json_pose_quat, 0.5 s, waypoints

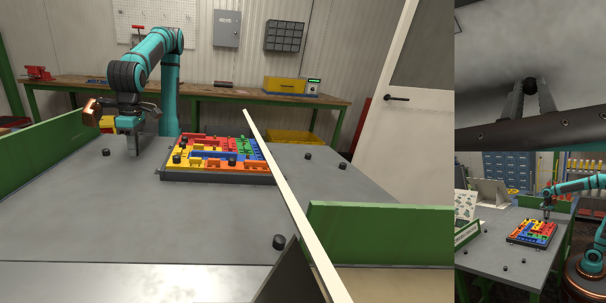R 450 -167 14, 0 0 -100, 93 -37 0, 21. Camera 1130 -166 303, -83 40 -39, 40 91 7
{"arm": {"position": [0.450, -0.167, 0.014], "rotation": [0.001, 0.826, 0.563, 0.000], "gripper": 0.021}}

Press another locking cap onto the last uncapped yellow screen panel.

{"arm": {"position": [0.452, -0.161, 0.059], "gripper": 0.000}}
